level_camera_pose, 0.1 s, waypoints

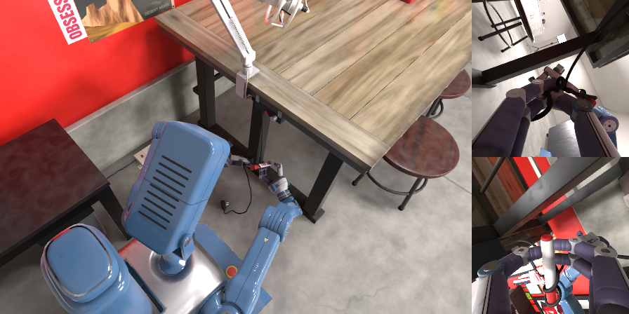R 174 1132 783, -45 -29 84, -58 82 -2, 11, tips 0 -17 131, 12 11 130, -12 11 130. L 103 1151 799, 95 -16 -28, -25 -92 -31, 0, tips 0 -5 142, 12 1 144, -12 6 143. Camera 1491, 3 81 58, 100 -3 0
R544783446455471584442582498011t500500500i500500500m500500500 L526788450595484472475408469000t500500500i500500500m500500500

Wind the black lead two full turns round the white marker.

R544783445455470584442581497000t500524483i500482490m500481487 L527787451595484472475408469000t500472476i500524485m500521485
